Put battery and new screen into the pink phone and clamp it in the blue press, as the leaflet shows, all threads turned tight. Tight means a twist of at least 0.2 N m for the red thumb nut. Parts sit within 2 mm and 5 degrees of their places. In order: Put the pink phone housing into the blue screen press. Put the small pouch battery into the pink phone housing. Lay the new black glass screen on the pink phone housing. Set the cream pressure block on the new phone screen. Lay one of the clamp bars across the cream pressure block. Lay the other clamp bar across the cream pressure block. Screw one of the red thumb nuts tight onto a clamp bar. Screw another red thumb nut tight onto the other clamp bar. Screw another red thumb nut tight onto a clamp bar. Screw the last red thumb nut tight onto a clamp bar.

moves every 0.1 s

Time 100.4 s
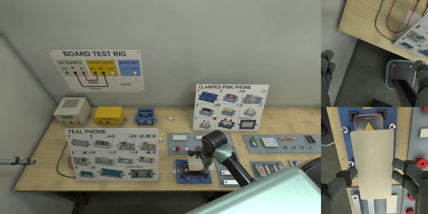C551 R554690316500600501500499600054t500464645i512535646m488535646e592629244 L374634290494598516594500534126t500575645i512426647m488426647e386605207 E480549

R472513492
R486522496
R496526499
R502519499
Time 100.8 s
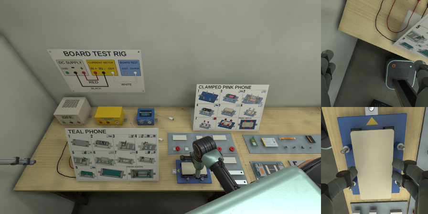C551 R549699314500600500499500600054t500464645i512535646m488535646e579632241 L375634290494598516594500534126t500575645i512426647m488426647e386605207 E480549

R502509499
hold
hold
hold
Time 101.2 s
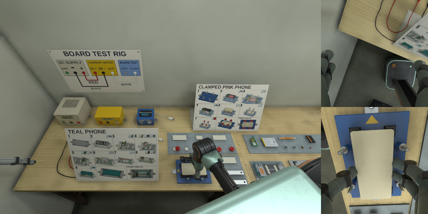C551 R549700314500600500499500600054t500464645i512535646m488535646e578632241 L375634290494598516594500534126t500575645i512426647m488426647e386605207 E480549

R501501499
R502503499
R501504499
R501503500
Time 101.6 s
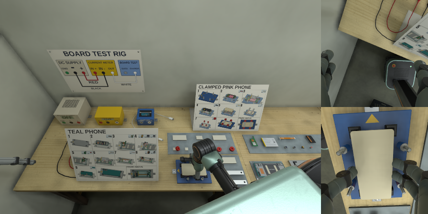C551 R549702314500600500499500600054t500464645i512535646m488535646e578632240 L374634290494598516594500534126t500575645i512426647m488426647e386605207 E480549

R500503500
R501503499
hold
hold
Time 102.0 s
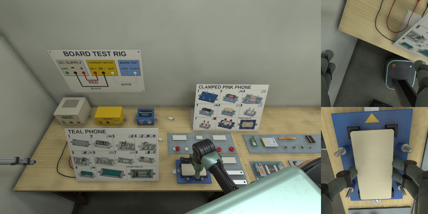C551 R549703314500600500499500600054t500464645i512535646m488535646e578633241 L374634290494598516594500534126t500575645i512426647m488426647e386605207 E480549

hold
hold
Rt500507499i500495499m500494499
Rt500501500i500499500m500499500
Rt500498500i500501500m500502500
Rt500497500i500503500m500503500
Rt500497500i500503500m500503500
hold
Rm500502500
Rt500499500
Ri500501500
hold
R501499500
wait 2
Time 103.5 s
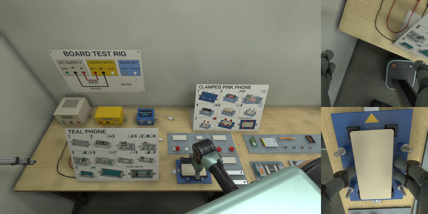C551 R549703314500600500499500600063t500459645i512539646m488539646e578633241 L375634290494598516594500534126t500575645i512426647m488426647e386605207 E480549

hold
R501489499t500508500i500492500m500492500
R501479499t500512500i500488500m500488500
R505471499t500512500i500488500m500488500
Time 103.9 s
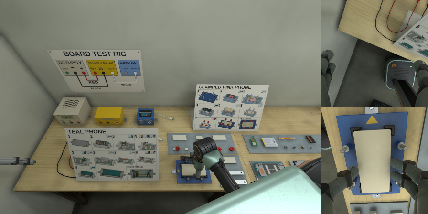C551 R549697314500600501499499600047t500468645i512532646m488532646e579632240 L375634290494598516594500534126t500575645i512426647m488426647e386605207 E480549

R512470499t500512500i500489500m500488500
R527478498t500502500i500499500m500498500
R541489497t500506498i500495499m500495499
R550497497t500501500i500500501m500499500
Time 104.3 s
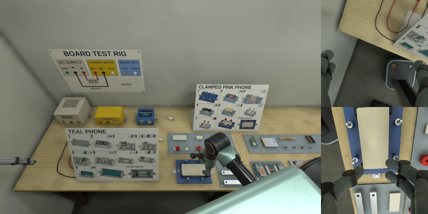C551 R561689313500600501499499600033t500475644i512525646m488525646e595627243 L375634290494598516594500534126t500575645i512426647m488426647e386605207 E480549

R555499497t500505499i500496500m500496499
R556500497t500501501i500499501m500498501
R555499496t500502500i500498500m500498500
R554499496t500506499i500494499m500495499
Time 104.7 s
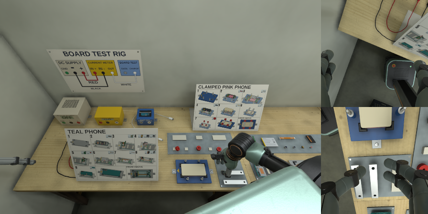C551 R583690312500600500499500600028t500478645i512523647m488522646e623605251 L374633290494598516594500534126t500575645i512426647m488426647e385605207 E480549

R552501497t500501500i500498500m500499500
R542507498t500498501m500501500
R529512499m500502501
R516512498
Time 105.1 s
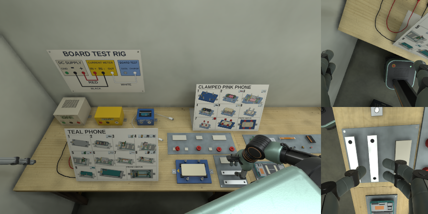C551 R599693312500600500499500600027t500477645i512521646m488522646e634586259 L374633290494598516594500534126t500575645i512426647m488426647e385605207 E480549

R505507498i500501500
R500503498
hold
hold
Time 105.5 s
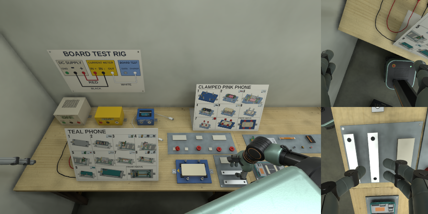C551 R599695312500600500499500600028t500477646i512522646m488522647e633589257 L374634290494598516594500534126t500575645i512426647m488426647e386605207 E480549

R500499500
hold
hold
R500508499
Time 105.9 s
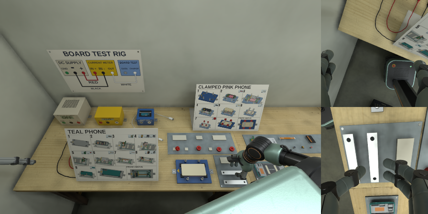C551 R599695312500600500499500600028t500477646i512522646m488522647e633589257 L374634290494598516594500534126t500575645i512426647m488426647e385605207 E480549

R500518499
R500523498
R500522498
R500514499
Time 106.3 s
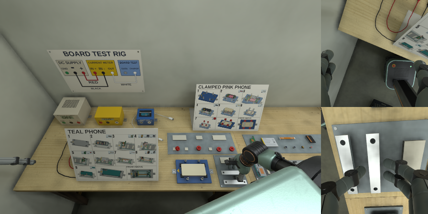C551 R599704311500600500499500600028t500477646i512522646m488522647e626600251 L374634290494598516594500534126t500575645i512426647m488426647e385605207 E480549

R500507500
hold
R500500499500500500500
hold
Rt500505500i500495500m500495500
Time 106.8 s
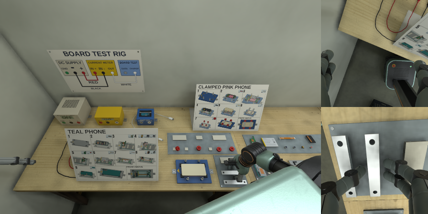C551 R599705312500600500499500600028t500477646i512522646m488522647e625603250 L374634290494598516594500534126t500575645i512426647m488426647e385605207 E480549

hold
Rt500505500m500495500
Rt500505500i500495500m500495500
Rt500505500i500495500m500495500
Rt500501500i500499500m500499500
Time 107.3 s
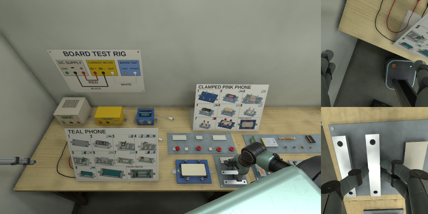C551 R599705312500600500499500600017t500482646i512516647m488516647e625603250 L374634290494598516594500534126t500575645i512426647m488426647e386605207 E480549

Rt500506497i500497498m500496498
Rt500511495i500493497m500492497
Rt500514494i500490496m500490496
Rm500490496
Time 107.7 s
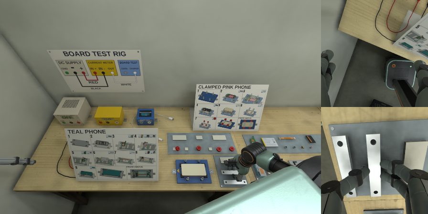C551 R599705312500600500499500600015t500484645i512516646m488516647e625603250 L374634290494598516594500534126t500575645i512426647m488426647e385605207 E480549

Rm500489496
hold
hold
R500490499
R500479499500499500500
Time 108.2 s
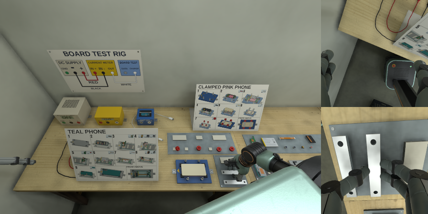C551 R599704312500600500499500600015t500484645i512516646m488516647e625602250 L374634290494598516594500534126t500575645i512426647m488426647e386605207 E480549

R496469500500496500500
R489465500500491500500
R477471500500482500500
R465481500500473501500
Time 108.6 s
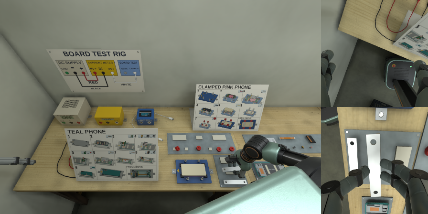C551 R595692312500600500486500599015t500484645i512516646m488516647e632589257 L374634290494598516594500534126t500575645i512426647m488426647e385605207 E480549

R457491501500468501500
R455496500500467500500
R454499501500467500500
R455499501500468500500
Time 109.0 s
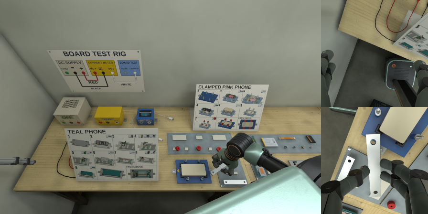C551 R576690312499600500443500582015t500484645i512516646m488516647e619609249 L374633290494598516594500534126t500575645i512426647m488426647e385605207 E480549

R455499502500468500500
R455499502500468500500
R455500501500468500500
R455500500500467500500
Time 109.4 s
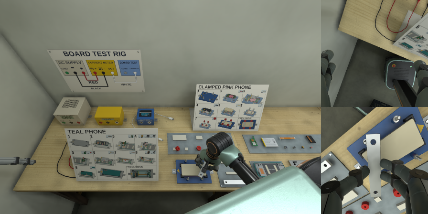C551 R557690313499600500412500548015t500484645i512516646m488516647e594627243 L374634290494598516594500534126t500575645i512426647m488426647e386605207 E480549

R458499501500469500500
R460500501500470500500
R471508501500475500500
R484515500500480500500
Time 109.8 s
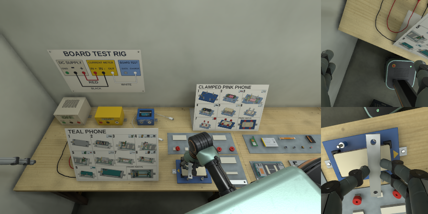C551 R542691314500600499400500508015t500484645i512516646m488516647e571634240 L375634290494598516594500534126t500575645i512426647m488426647e386605207 E480549

R495512500500489500500
R500506499
hold
hold
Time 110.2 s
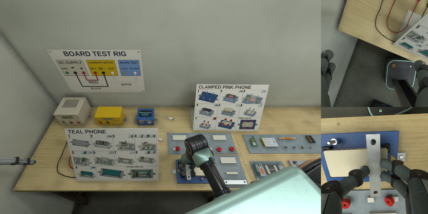C551 R540694314500600499400500499015t500484645i512516646m488516647e568634240 L375634290494598516594500534126t500575645i512426647m488426647e386605207 E480549

hold
R500501500
R501503500501500501500
R501505500
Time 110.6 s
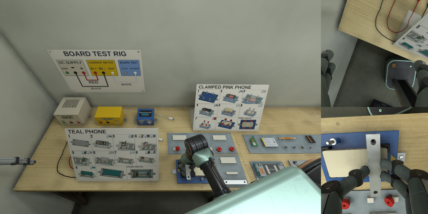C551 R540695314500600499400500499015t500484645i512516646m488516647e568634240 L375634290494598516594500534126t500575645i512426647m488426647e386605207 E480549

R502506499
R501506499
R501506499
R500506499
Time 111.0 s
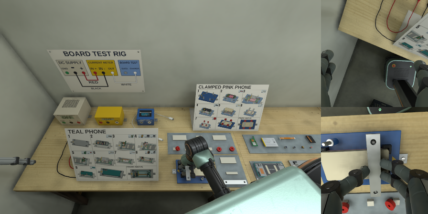C551 R540698314499600500400499499015t500484645i512516646m488516647e569634240 L375634290494598516594500534126t500575645i512426647m488426647e386605207 E480549

R500506499
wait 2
R501500500
hold
Rt500509497i500492497m500492497
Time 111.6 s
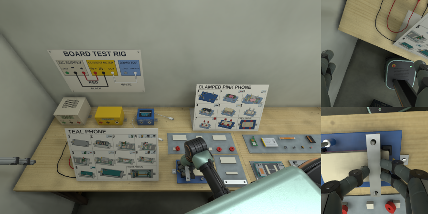C551 R540700314499600500400499499015t500484645i512516646m488516646e568634240 L375634290494598516594500534126t500575645i512426647m488426647e386605207 E480549

Rt500503499i500497499m500497499
Rt500499500i500501500m500501500
Rt500498500i500502500m500502500
Rt500497500i500503500m500503500
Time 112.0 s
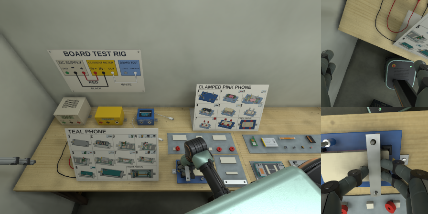C551 R540700314499600500400499499019t500482645i512518646m488518647e568634240 L375634290494598516594500534126t500575645i512426647m488426647e386605207 E480549

R501499499t500497500i500503500m500503500
Ri500502500m500503500
Rt500498500
hold
Rt500499500
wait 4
R502499500
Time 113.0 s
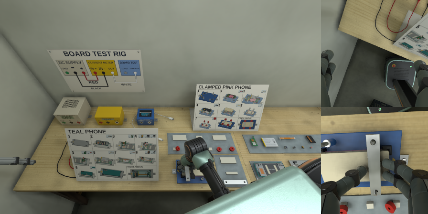C551 R540699314499600500400499499025t500479645i512520646m488521647e568634240 L375634290494598516594500534126t500575645i512426647m488426647e386605207 E480549

hold
hold
hold
R501491499t500498500i500502500m500501500
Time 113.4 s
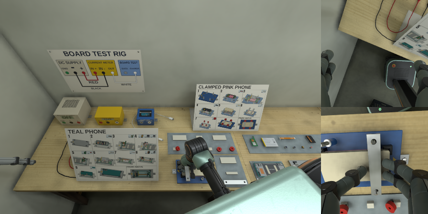C551 R540699314499600500400499499025t500479645i512520646m488521647e569634240 L375634290494598516594500534126t500575645i512426647m488426647e386605207 E480549

R502482499500501500500
R509476497500506500500
R518477495500513500500
R531485492500523500500
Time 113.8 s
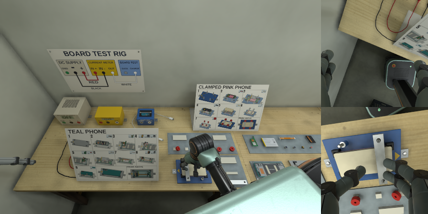C551 R545690313499600500401499511028t500477645i512522647m488522647e574633239 L375634290494598516594500534126t500575645i512426647m488426647e386605207 E480549

R543493490500531500500
R550499489499535500500
R552500488499536500500
R550500488500536500500
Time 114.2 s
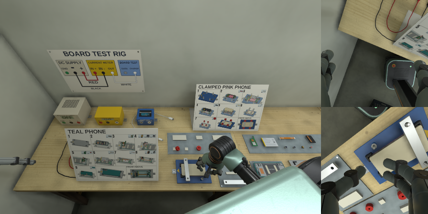C551 R565690308500600500418500557028t500477645i512522647m488522647e601623240 L374634290494598516594500534126t500575645i512426647m488426647e385605207 E480549

R551500487500537500500
R549500488500536500500
R548499489500536500500
R545499489500534500500
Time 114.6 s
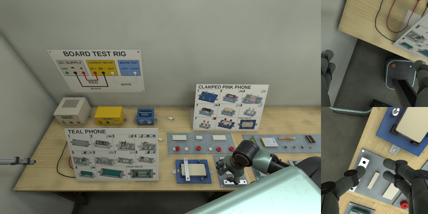C551 R584690304500600500457500590028t500477645i512522647m488522647e628598249 L374634290494598516594500534126t500575645i512426647m488426647e385605207 E480549

R541500490500530500500
R536503491500527500500
R528509493500525500500
R521512495500520500500
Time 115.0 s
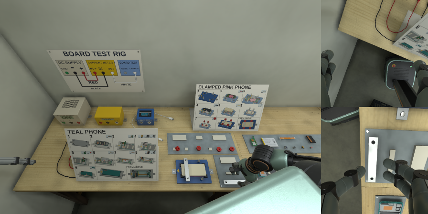C551 R598693300500600500494500600028t500477645i512522647m488522647e637576262 L374634290494598516594500534126t500575645i512426647m488426647e386605207 E480549

R511510497500511500500
R504506498
hold
R500500499
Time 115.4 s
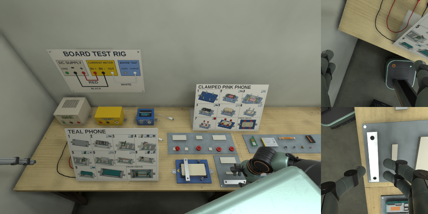C551 R600695301500600500499500600028t500477645i512522647m488522647e636580258 L374633290494598516594500534126t500575645i512426647m488426647e385605207 E480549

hold
hold
hold
hold
R499499498
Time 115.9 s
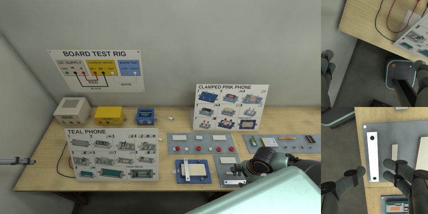C551 R600695300500600500499500600028t500477645i512522647m488522647e636580258 L374634290494598516594500534126t500575645i512426647m488426647e385605207 E480549

hold
hold
hold
R500508499
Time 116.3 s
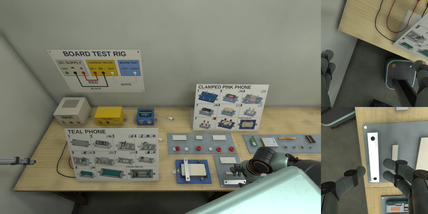C551 R599695300500600500499500600028t500477645i512522647m488522647e636580258 L374634290494598516594500534126t500575645i512426647m488426647e386605207 E480549

R500518499
R500523498
R500522498
R499515499
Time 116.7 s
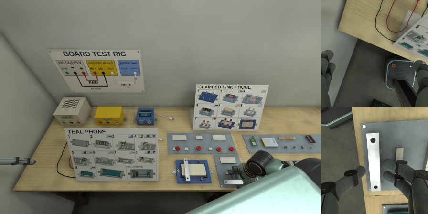C551 R599703300500600499499500600028t500477645i512522647m488522647e630594247 L374633290494598516594500534126t500575645i512426647m488426647e385605207 E480549

R499507500
hold
hold
hold
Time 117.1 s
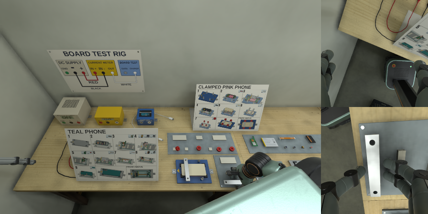C551 R599705300500600500499500600028t500477645i512522647m488522647e628597245 L374634290494598516594500534126t500575645i512426647m488426647e386605207 E480549

Rt500505500i500495500m500495500
hold
Ri500495500m500495500
Rt500504500i500495500m500495500
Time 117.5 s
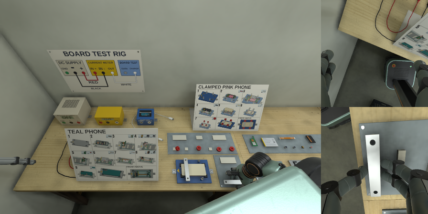C551 R599705300500600500499500600018t500481645i512517647m488517647e628597245 L374634290494598516594500534126t500575645i512426647m488426647e386605207 E480549

Rt500505500i500495500m500495500
Rt500499500i500498500m500499500
Rt500504498i500497498m500496498
Rt500510496i500493497m500493497
Rt500514494i500491496m500490496
Rt500513495
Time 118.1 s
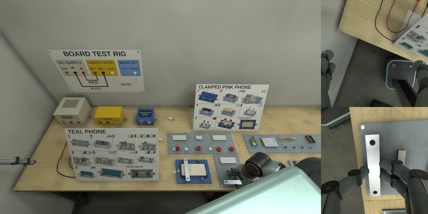C551 R599705300500600500499500600015t500483645i512515646m488515646e628597245 L374634290494598516594500534126t500575645i512426647m488426647e386605207 E480549

Ri500491497
hold
hold
R501489499
R500478500501499500500
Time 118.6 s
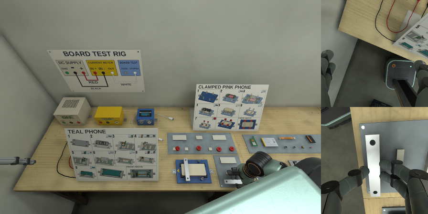C551 R599702300500600500499500600015t500483645i512515646m488515646e629595246 L374634290494598516594500534126t500575645i512426647m488426647e386605207 E480549

R496468501501493500500
R488465503500486500500
R478473506499477500500
R470483509499470501500
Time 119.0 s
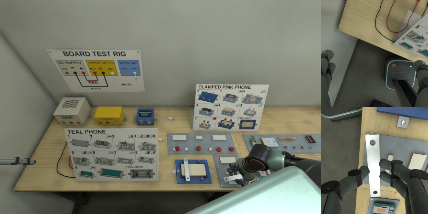C551 R593691302500600500475500597015t500483645i512515646m488515646e636581258 L374634290494598516594500534126t500575645i512426647m488426647e385605207 E480549

R466492510500466501500
R465497509500464500500
R464499510500464500500
R464499511500464500500
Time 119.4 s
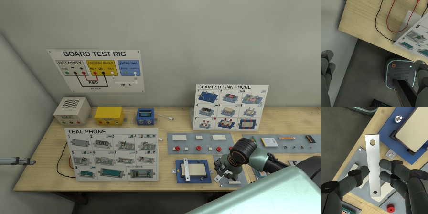C551 R578690307500600500431500573015t500483645i512515646m488515646e626601248 L374633290494598516594500534126t500575645i512426647m488426647e385605207 E480549

R465499512500464500500
R464500512500464500500
R464500511501464500500
R466501510501465500500
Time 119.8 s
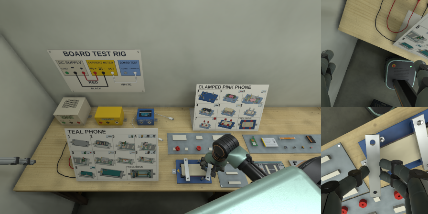C551 R564690312500600500405500530015t500483645i512515646m488515646e606620243 L374634290494598516594500534126t500575645i512426647m488426647e386605207 E480549

R475507507500468500500
R484513505500473500500
R493512502500484500500
R498506500
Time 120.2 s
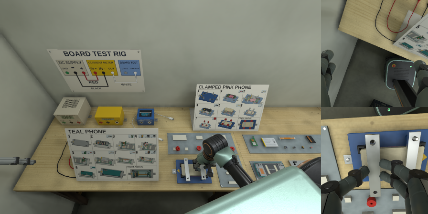C551 R558694314500600499400500499015t500483645i512515646m488515646e592628243 L375634290494598516594500534126t500575645i512426647m488426647e386605207 E480549

R501502499
hold
hold
hold
R501501500
